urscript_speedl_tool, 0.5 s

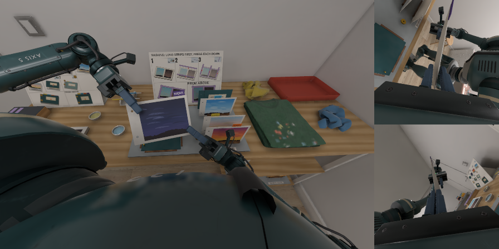R 10 326 252, -77 -54 34, -17 69 70, 1. L -148 260 280, 62 62 -47, 16 -70 -70, 18. Base. Head 22 50. Camera 536, 0 77 64, 100 0 0

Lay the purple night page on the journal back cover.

speedl(in_tool([-0.014, 0.004, -0.012, -0.04, 0.00, 0.01]), a=5) # right
rq_move(255) # right
speedl(in_tool([0.000, 0.000, -0.029, 0.00, 0.00, 0.00]), a=5) # left
rq_move(186) # left
set_base([0.000, 0.000, 0.000])
set_head([0.00, 0.00])
